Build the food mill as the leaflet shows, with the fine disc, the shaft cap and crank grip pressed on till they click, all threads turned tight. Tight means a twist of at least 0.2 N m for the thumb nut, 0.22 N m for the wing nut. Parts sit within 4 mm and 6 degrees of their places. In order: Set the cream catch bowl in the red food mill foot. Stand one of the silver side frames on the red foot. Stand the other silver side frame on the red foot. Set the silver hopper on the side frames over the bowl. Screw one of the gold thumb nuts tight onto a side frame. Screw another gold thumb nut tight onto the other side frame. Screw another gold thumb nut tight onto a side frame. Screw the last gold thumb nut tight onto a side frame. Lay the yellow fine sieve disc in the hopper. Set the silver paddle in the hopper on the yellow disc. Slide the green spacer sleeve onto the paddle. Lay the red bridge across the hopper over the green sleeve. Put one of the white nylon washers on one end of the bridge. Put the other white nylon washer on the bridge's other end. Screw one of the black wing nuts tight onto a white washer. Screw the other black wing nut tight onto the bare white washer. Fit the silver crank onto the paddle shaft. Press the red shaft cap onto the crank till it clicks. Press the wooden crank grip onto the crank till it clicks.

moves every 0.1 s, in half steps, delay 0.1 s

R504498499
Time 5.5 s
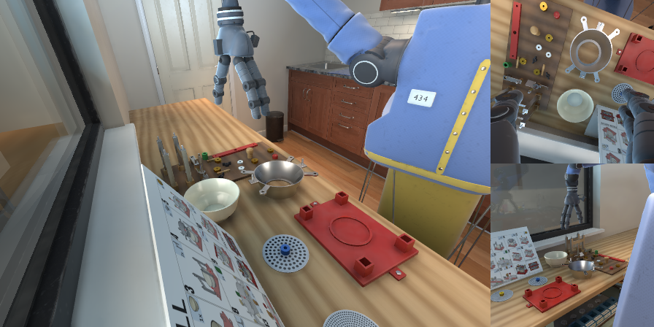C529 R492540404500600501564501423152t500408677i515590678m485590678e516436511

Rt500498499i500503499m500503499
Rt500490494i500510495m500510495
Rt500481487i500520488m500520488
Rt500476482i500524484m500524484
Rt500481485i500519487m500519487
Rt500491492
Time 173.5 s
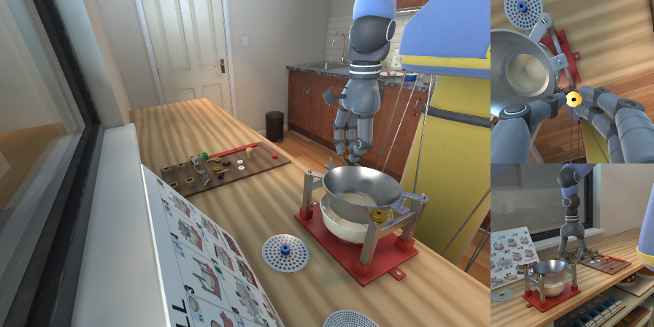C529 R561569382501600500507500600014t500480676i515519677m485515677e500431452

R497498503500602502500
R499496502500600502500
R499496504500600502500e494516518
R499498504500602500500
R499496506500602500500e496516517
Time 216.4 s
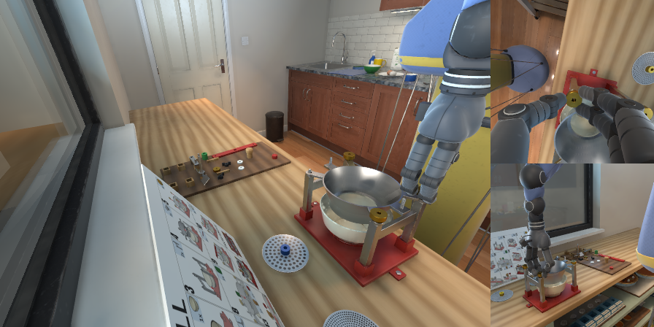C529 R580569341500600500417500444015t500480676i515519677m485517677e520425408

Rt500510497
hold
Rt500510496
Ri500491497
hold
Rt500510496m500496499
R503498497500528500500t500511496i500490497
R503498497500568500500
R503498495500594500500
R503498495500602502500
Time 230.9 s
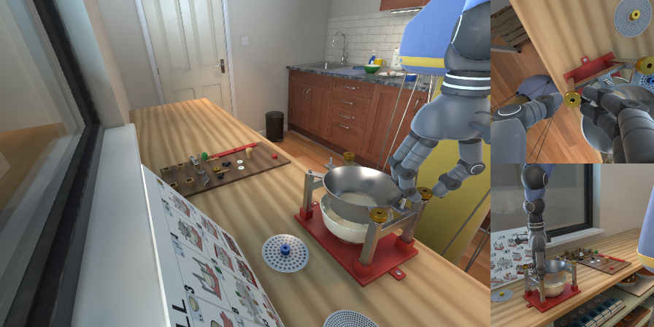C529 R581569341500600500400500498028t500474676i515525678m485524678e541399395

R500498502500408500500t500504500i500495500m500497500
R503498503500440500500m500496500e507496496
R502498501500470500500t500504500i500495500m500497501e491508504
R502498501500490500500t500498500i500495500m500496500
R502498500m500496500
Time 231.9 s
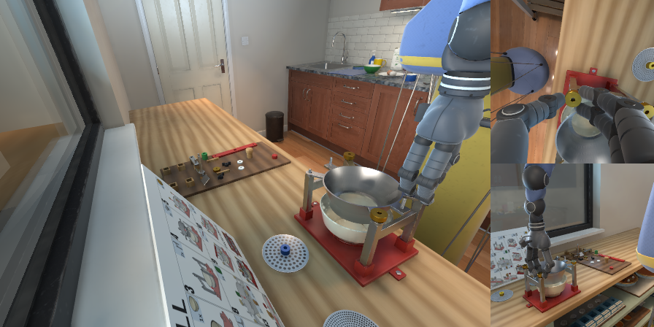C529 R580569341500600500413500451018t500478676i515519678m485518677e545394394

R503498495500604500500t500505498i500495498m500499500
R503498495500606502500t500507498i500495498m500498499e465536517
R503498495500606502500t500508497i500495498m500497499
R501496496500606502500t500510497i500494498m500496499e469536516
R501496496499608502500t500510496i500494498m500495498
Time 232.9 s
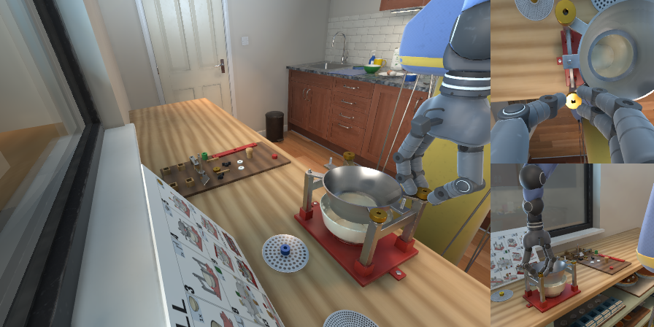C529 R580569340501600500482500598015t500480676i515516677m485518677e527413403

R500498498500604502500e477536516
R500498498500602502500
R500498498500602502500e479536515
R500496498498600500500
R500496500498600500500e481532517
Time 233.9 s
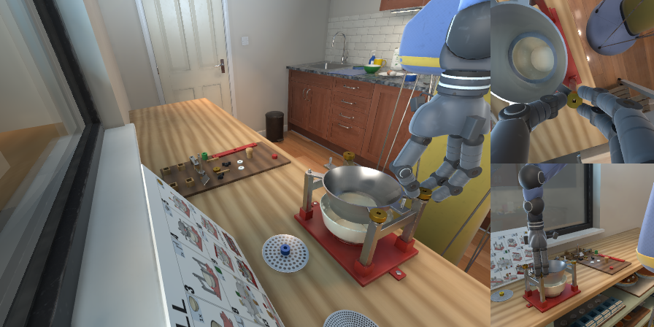C529 R579569341501600500600499491015t500481676i515518678m485519678e517432411

R504498499500602502500e488532511
R504498499500602502500
R504496499500602502500
R504498499500602502500e488532511
R504498499498602500500
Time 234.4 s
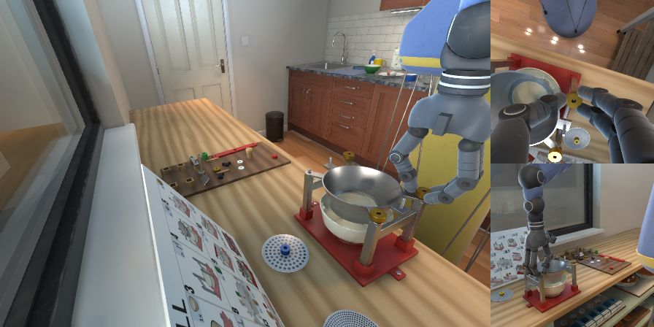C529 R579569341500600500554500416015t500480676i515517677m485518678e514440413

R504498499498602500500e491528513
R506498499500600500500
R505496497500600502500
R506498499500582502500t500505498i500496499m500495498e497520503
R504496499500542500500t500501500i500499500m500499500e503492497
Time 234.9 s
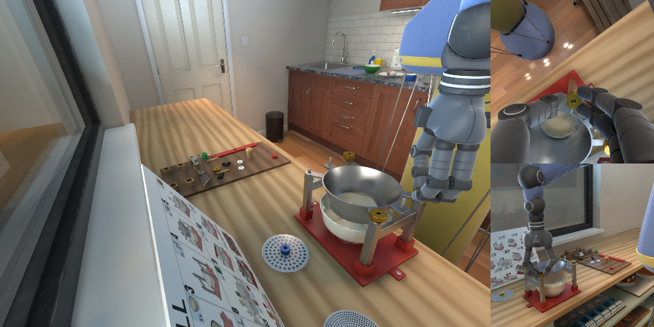C529 R580569341500600500467500405015t500479676i515517677m485518677e513448415

R502496500500492500500t500499500i500502500m500502500e505474495
R500496500500444500500t500498500i500503500m500503500e503470497
R500498500500412500500t500498499i500504500m500504500
R500498500500400500500t500497499i500504500m500505500e507472494
R500496498500400500500t500498500m500503500
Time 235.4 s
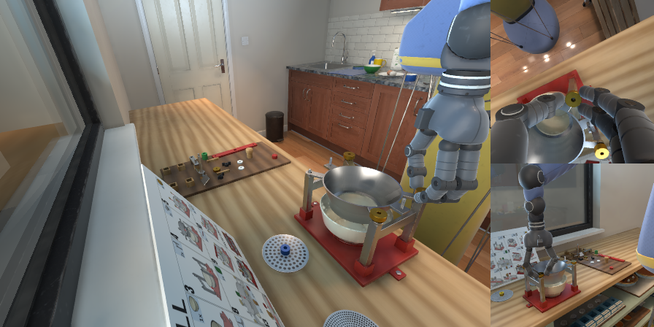C529 R580569341500600500499500400022t500476676i515521678m485521678e514444414

R502498500500400500500t500499500
R501498498500402500500i500502500m500502500e507470494
R500498498500400500500t500499500i500502500
R500498498500400500500i500502500
R501498498500400500500e510468491
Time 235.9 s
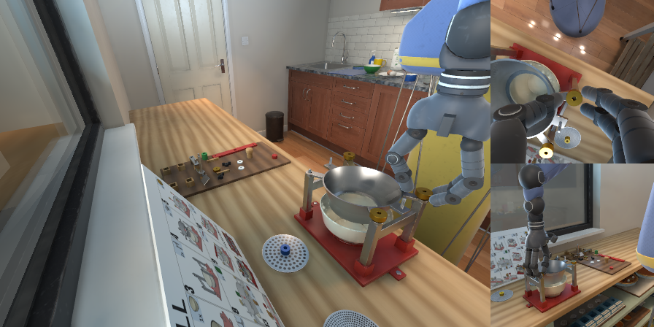C529 R579569341500600500578500437028t500474676i515524678m485525678e516435412

R503500497500400500500
R503498497500400502500
R503498497500398500500e514470489
R503496497500396500500
R503498497500396500500e519462485
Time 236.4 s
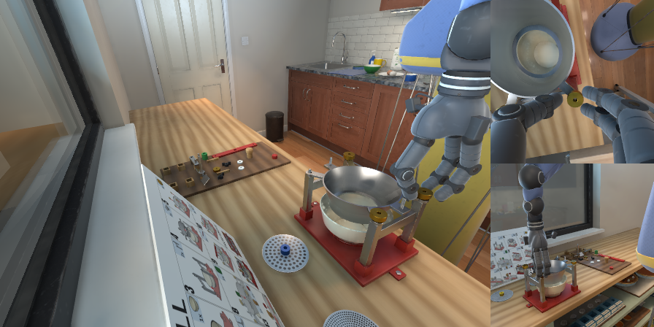C529 R579569340500600500597500523029t500473676i515525678m485525678e519427409

R504498499500394500500
R503498497500394500500
R504498499500396500500e521468485
R506498499500396500500
R506498501500396500500e525464484
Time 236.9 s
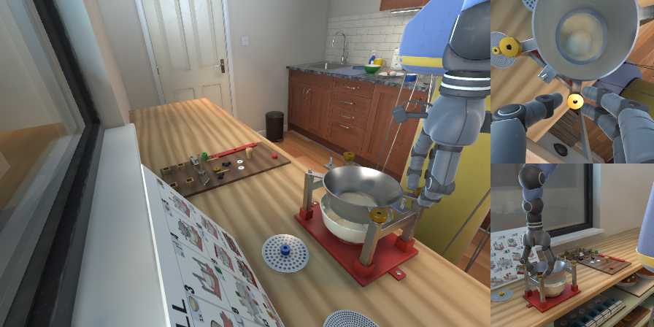C529 R579569340500600500538500593029t500473676i515525678m485525678e525417405

R506498501500396500500
R504498501500396500500
R504498501500396500500e527466483
R506498501500396500500
R504496501500396500500
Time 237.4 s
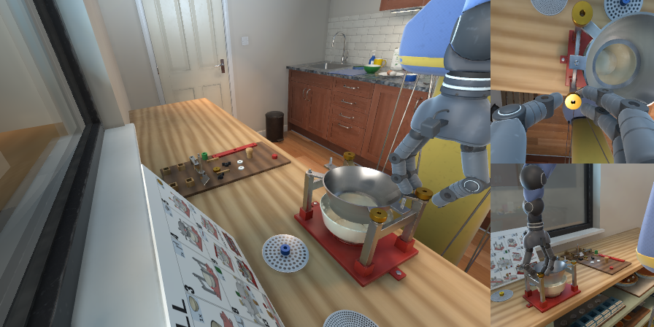C529 R580569340500600500448500585029t500473676i515525678m485525678e532408400

R505498503502394500500e529468485
R503498503502396500500
R504498501500396500500e531468484
R502498501500396498500
R501498504500396498500e535468483
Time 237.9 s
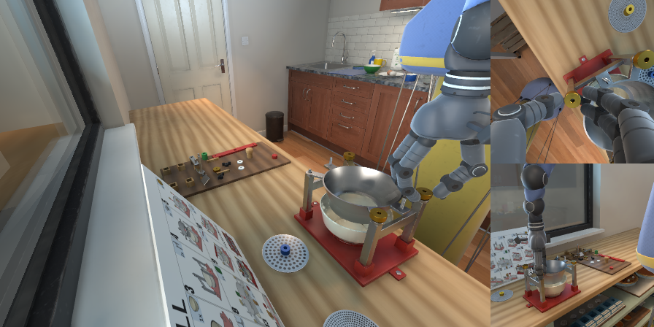C529 R581569340500600500400500508029t500473676i515525678m485525678e541398395

R501498504500396500500t500502500i500498500m500498500
R502498501500422500500t500504500i500495500m500496500e522486489
R504498501502456500500t500504500e496506501
R502498500500482500500t500504500i500495500m500496500
Rt500504500i500496500m500496500
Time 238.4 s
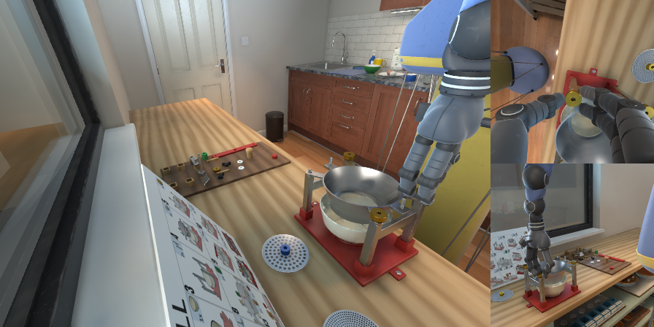C529 R581569341500600500417500445021t500477676i515521678m485521678e547393393

Rt500499500m500496500
Rt500504498i500498499m500499499
R502498501500504500500t500509497i500495498m500497499
R504498499500536500500t500513496i500492497m500495498
R503498497500576500500t500511496
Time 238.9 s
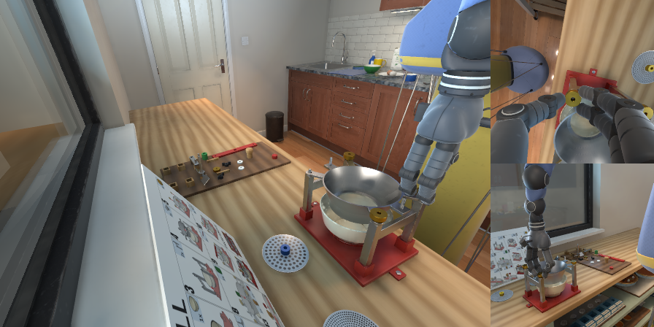C529 R580569341500600499416500446017t500478676i515519678m485517677e547393393

R503498495500600500500t500511496i500491497m500495498
R501498496500606500500
R501496494500608502500e465536517
R501496494500608502500
R501496494500610502500e469536516
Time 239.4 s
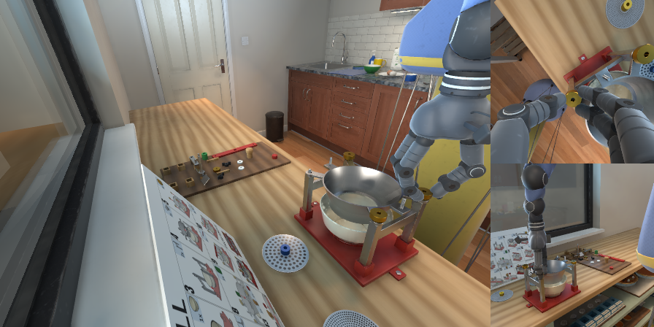C529 R581569341500600500405500531015t500479676i515518678m485516676e537401397

R499498494500610500500
R499498494500608502500
R497498495499608502500e473538515
R497496495499608502500
R497496497500604502500
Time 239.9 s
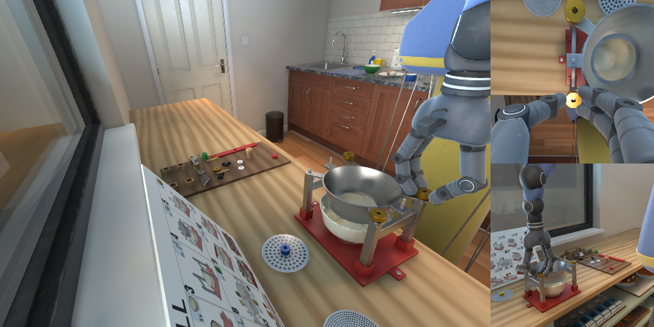C529 R580569340500600500472500596015t500480676i515518678m485517677e529411402

R497498497500604500500e475540516
R498498499500602500500
R498496499500602502500m500493498
R498498500500604502500e476540518
R500496498499580502500t500505499i500495499m500496499
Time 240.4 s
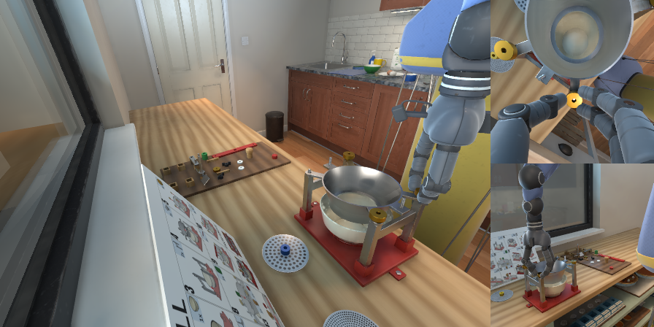C529 R579569340501600500560499580015t500480676i515518678m485518677e523420406

R500496498499540502500t500499500i500499500m500499500
R500496498500492500500t500498500i500501500m500501500
R501498498500452500500t500497500i500502499m500501499
R503498497500428500500t500496500i500503499m500502499e516474488
R503498497500422502500i500503499m500502499
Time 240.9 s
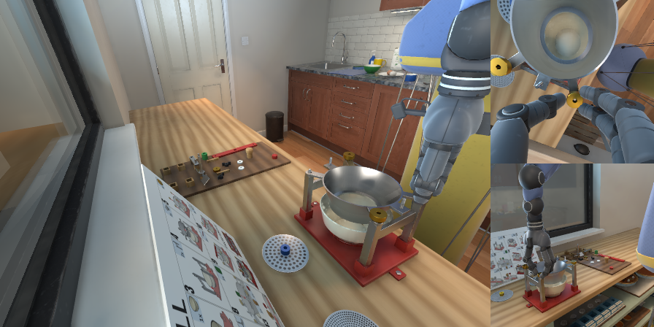C529 R579569340500600500564500577021t500478676i515521678m485522677e521423407

R503498497500438502500i500502500
R504502499500464500500
R502506501500486500500t500504500i500496500m500502501
R502504500500498500500m500503501
R502502500500502500500i500496500m500502501
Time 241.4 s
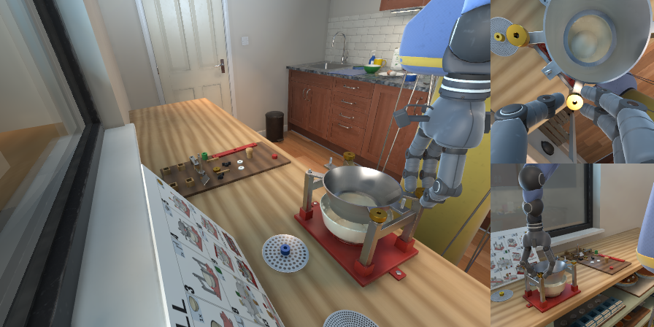C529 R579570340500600500530500595023t500477676i515522678m485524677e524419405

Ri500499500
Rt500502500i500498500m500497500
Rt500506498i500495499m500494499
Rt500510496i500492497m500491497
Rt500512495i500490497m500491497
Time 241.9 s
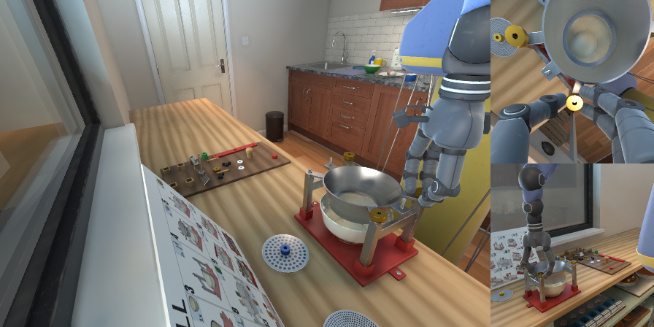C529 R579570340500600500531500595018t500480676i515520678m485523678e524419405

R504498499500504500500t500519492i500484494m500486495
R503498497498510500500t500524489i500480492m500482494
R501498498498524500500i500480492
R502498500498538500500t500524488i500478491m500481493e490514509
R502498500500544500500i500479492m500481493
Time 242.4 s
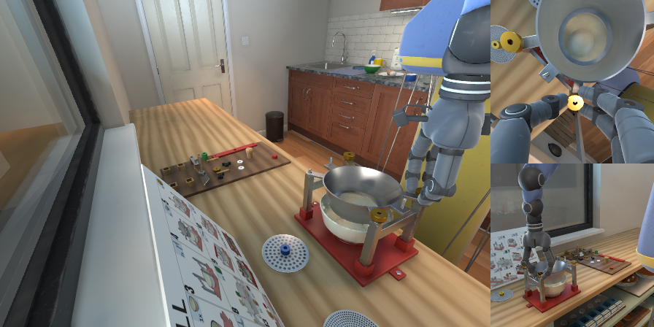C529 R579570340500600501543500590014t500483675i515518677m485521677e524420405

R502498500498542500500i500481493m500480493
R504498499498538500500
R504498499500536500500
R503498497500536500500
R505498497500534500500t500523489i500485494m500479492e493510506
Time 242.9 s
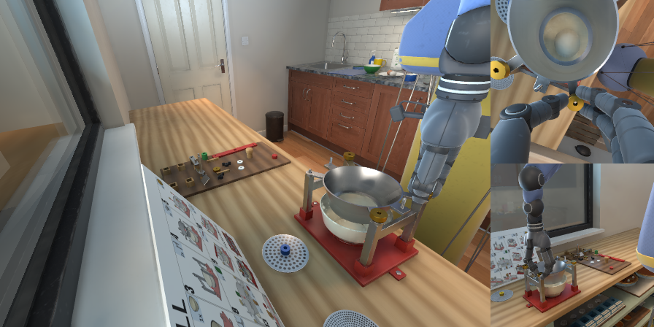C529 R579570340501600501572499569012t500484675i515515677m485522678e521424407

R505498497499532502500
R505498497499532502500
R505498497500530500500
R505498497500528500500
R505498497500522500500
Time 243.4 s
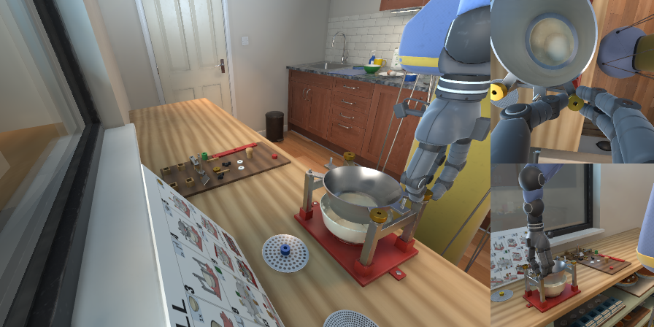C529 R579570341500600501588499547012t500484675i515515677m485522678e520426408

R505498495498516500500
R505498495498512500500
R505496495500512500500
R505498495500512502500
R505498495500510502500
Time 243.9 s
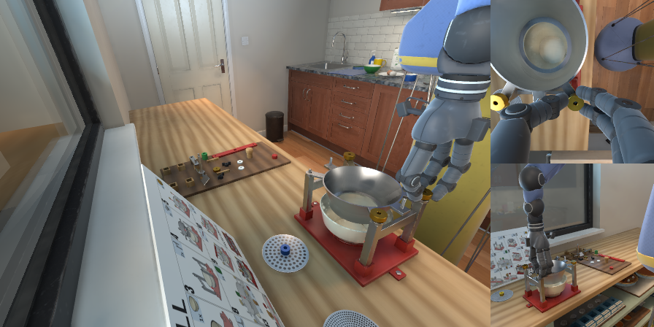C529 R579570341501600501594499535012t500484675i515515677m485522678e519428409

R505496495498506500500
hold
hold
R502498500500500500500m500478491
hold
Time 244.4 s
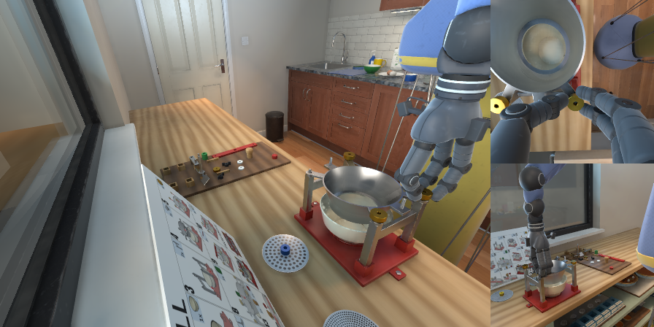C529 R579570341501600500595499533012t500484675i515515677m485522678e519429409

hold
hold
R502498500500500500500
hold
hold
hold
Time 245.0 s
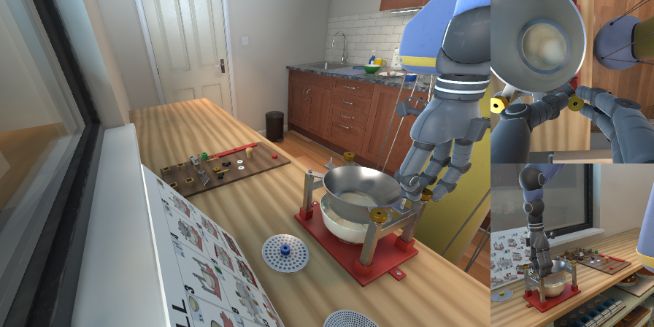C529 R578570341501600500594499534012t500484675i515515677m485522678e518429410

R505498497t500517493i500488496m500483494
R505496495499502502500t500506498i500496499m500494498
R505496495t500499500i500501500m500501500
R505496495500496502500t500498500i500502500m500502500
R504498493500466500500t500497500i500503500m500503500
R506498492500434500500t500497500i500504500m500503500
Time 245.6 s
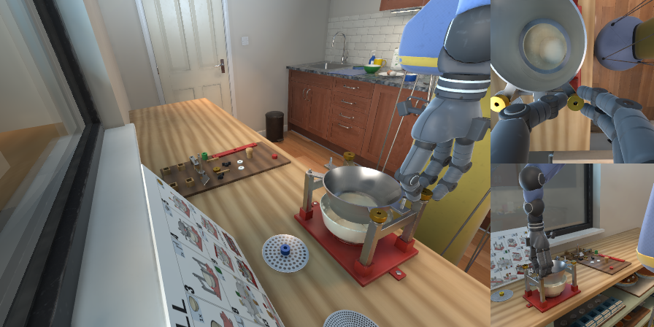C529 R579570341500600501593500537017t500481675i515517677m485525678e519428409

R507498494500418500500t500497500m500503500e514472489
R507498496500414500500i500502499m500501500e516468488
R506498499500414500500m500498500e514470490
R504496499500420500500
R502498501500450500500i500499499
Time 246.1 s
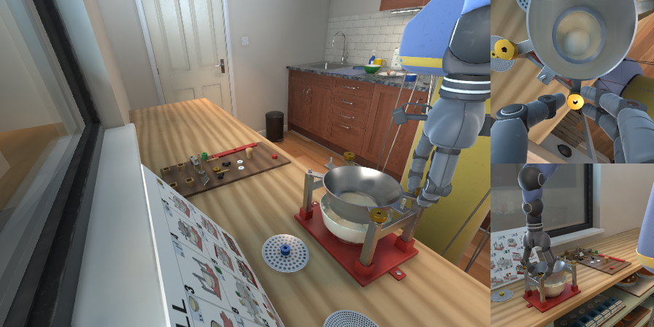C529 R579570340500600500544500590023t500478675i515522677m485526678e523422406

Rt500502501i500499501m500497500
R502500500500500500500i500498501m500495500
Rt500503501
Ri500497501m500501500
Rt500504499i500498500m500496499
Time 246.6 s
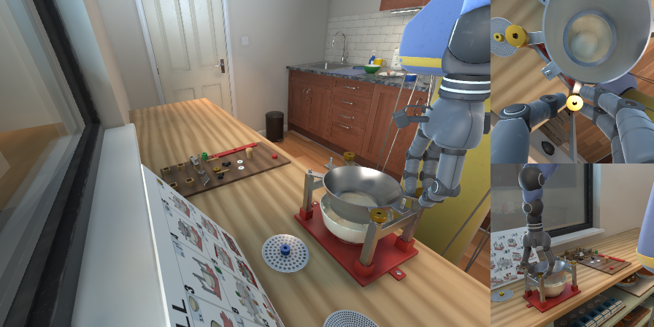C529 R579570340500600500531500595019t500480677i515520678m485524678e524420405

Rt500513494i500491496m500488496
Rt500521490i500484493m500481493
R504500499500502500500
R502498500498504500500t500524488i500480492m500480492
R502498500498510500500
R502498500498524500500t500524488i500479492m500480492
R502498500500538500500e491512506
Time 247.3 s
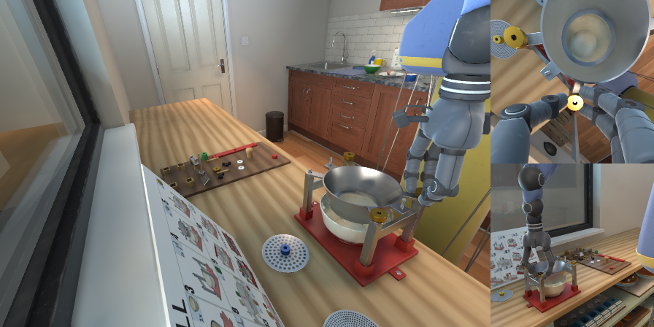C529 R579570340500600500535500594015t500482675i515519677m485521677e524420405

R502498500498544500500
R502498500498542500500
R504498499500540500500t500521490i500487494m500481493
R504498499500536500500t500523489i500486494m500478492
R506498499500534500500
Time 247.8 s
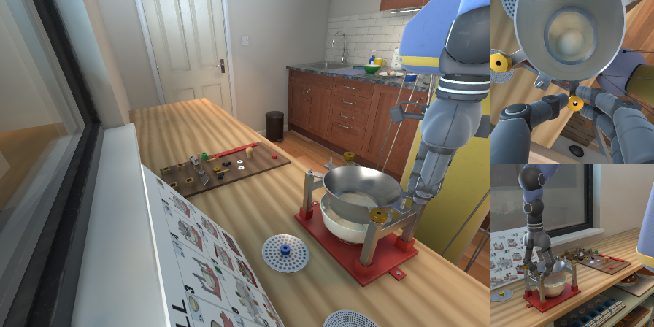C529 R579570340500600500566499575012t500483675i515514676m485522677e521424407

R506496499500534502500m500477491
R505496497500526502500i500489495m500476491
R507498494498516500500e500504500
R507498494498512500500
R507498494500510500500i500491496m500474490
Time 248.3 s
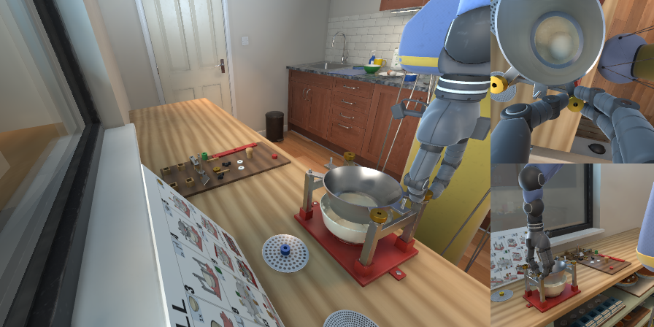C529 R578570341500600500582500557011t500484675i515512675m485523678e520426408

R507498494500510500500
R507496494500512500500
R507496494500518500500
R507498494500524500500
R507496494498528500500
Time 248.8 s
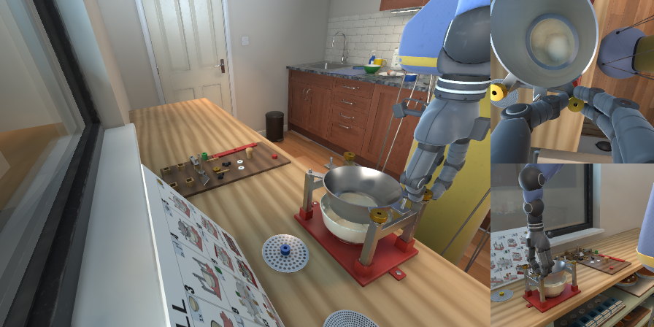C529 R578570341500600501588499548010t500484675i515511675m485523678e520427408

R507496494499528502500i500494497m500473489
R507496494500520502500
hold
Ri500496498
hold
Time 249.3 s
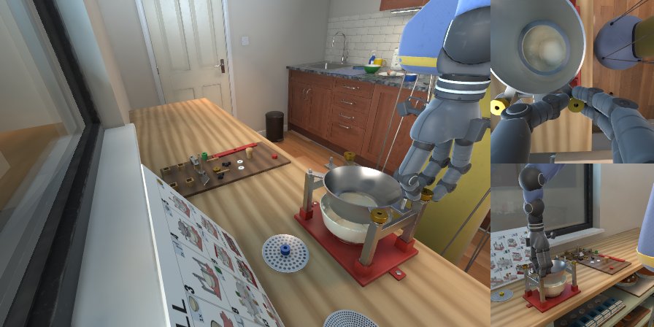C529 R578570341500600501595500532009t500485675i515509674m485524678e519429409

Rt500517492i500498499m500478492
Rt500506498i500499500m500492498
R506494492t500499500i500501500m500501500
Rt500498500i500502500m500502500
R508490492t500497500i500503500m500502500
R509472494t500496500i500505500m500503500
R505450495t500495500i500510500e497466515
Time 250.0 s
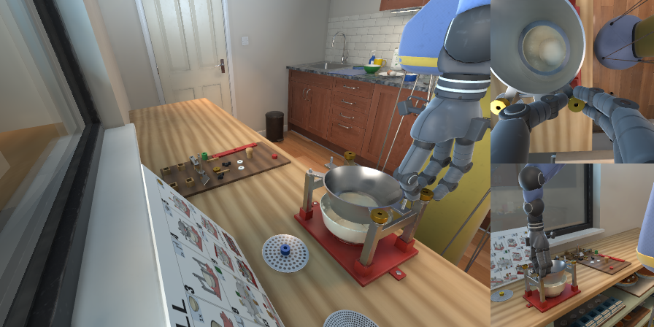C529 R578570341500600501595500532015t500481675i515511675m485528679e519429409

R491432506t500490501i500517501m500505499e491446533
R473428523500498500500t500491501i500516502m500501499
R444442548500494500500i500509502
R420462568500490500500
R406484580500484500500t500498500m500499500e455478612
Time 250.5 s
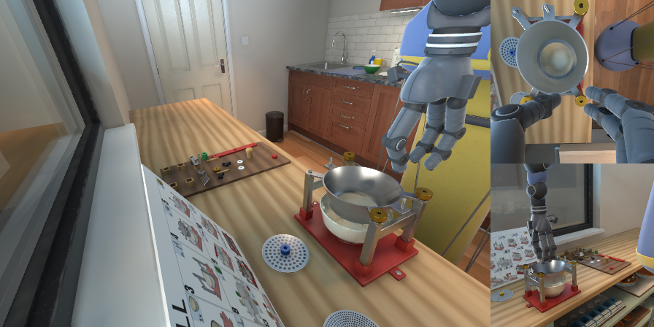C529 R570555347500600500594500534037t500471676i515530677m485531678e516417419

R404498582502480500500e460486608
R404508580502478500500e464492607
R407514578502478500500
R407520578500476502500
R406522580500476502500e475510601
